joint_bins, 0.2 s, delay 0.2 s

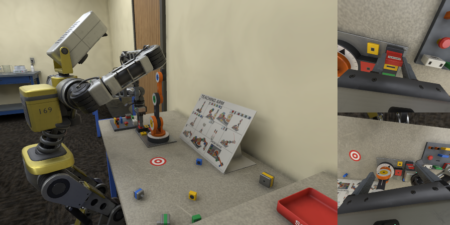R joints 119 20 -96 105 -62 88 -97, 352 -22 1014, 0 0 -100, 0 100 0, 110. L joints 69 21 -75 88 -110 96 -135, 462 65 803, -1 0 -100, 31 95 0, 41. Torso joints 331. Base. Camera -201 -947 1242, 64 71 -29, 74 -67 -1

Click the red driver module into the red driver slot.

128 128 128 128 128 128 128 255 127 128 127 127 127 127 127 72 128 128 128 128
